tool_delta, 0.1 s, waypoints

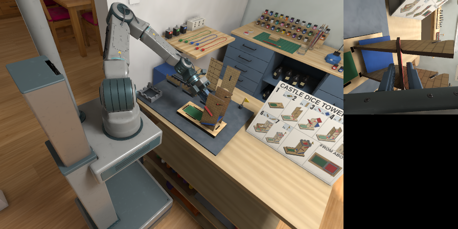R 244 602 702, 65 50 -57, 37 -87 -34, 22. Base. Camera 754, 6 71 70, 100 -9 0

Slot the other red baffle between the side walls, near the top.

R503497466501500499503 B501500500
